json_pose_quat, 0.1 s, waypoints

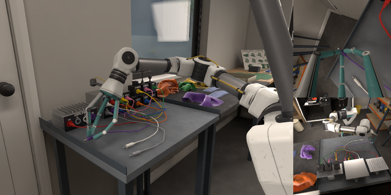R 641 178 58, 2 55 -84, -4 -83 -55, 10, tips 0 -9 198, 12 6 199, -11 5 199. Base. Camera 88 522 357, 64 -72 -26, -75 -66 0
{"arm": {"position": [0.641, 0.178, 0.058], "rotation": [0.287, -0.958, 0.023, -0.005], "gripper": 0.010, "thumb": [0.000, -0.009, 0.198], "index": [0.012, 0.006, 0.199], "middle": [-0.011, 0.005, 0.199]}, "base": [0.000, 0.000, 0.000]}

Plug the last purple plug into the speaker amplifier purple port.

{"arm": {"position": [0.641, 0.190, 0.040], "rotation": [0.283, -0.959, 0.002, 0.000], "gripper": 0.006, "thumb": [0.000, -0.009, 0.199], "index": [0.010, 0.005, 0.199], "middle": [-0.008, 0.005, 0.199]}}
